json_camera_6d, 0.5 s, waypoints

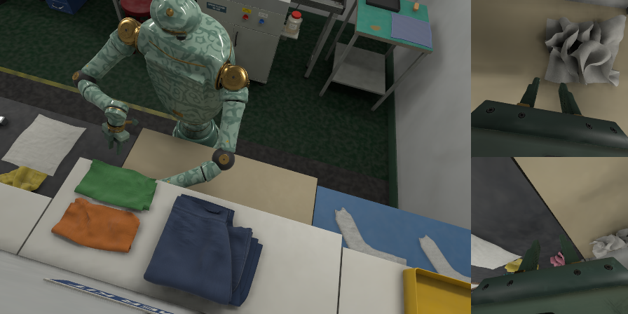R -542 -35 1163, -33 71 62, 81 55 -19, 39. L -375 295 1119, -31 80 52, -90 -43 12, 39. Base. Camera 1198, 10 -45 -89
{"right": {"position": [-0.542, -0.035, 1.163], "rotation": [0.478, -0.443, 0.758, 0.814, 0.549, -0.191], "gripper": 0.039}, "left": {"position": [-0.375, 0.295, 1.119], "rotation": [-0.316, 0.424, -0.849, -0.896, -0.427, 0.120], "gripper": 0.039}, "base": [0.000, 0.000, 0.000]}

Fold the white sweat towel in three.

{"right": {"position": [-0.542, -0.036, 1.163], "rotation": [0.478, -0.443, 0.758, 0.814, 0.549, -0.191], "gripper": 0.039}, "left": {"position": [-0.395, 0.325, 1.116], "rotation": [-0.329, 0.565, -0.757, -0.913, -0.396, 0.101], "gripper": 0.039}, "base": [0.000, 0.000, 0.000]}
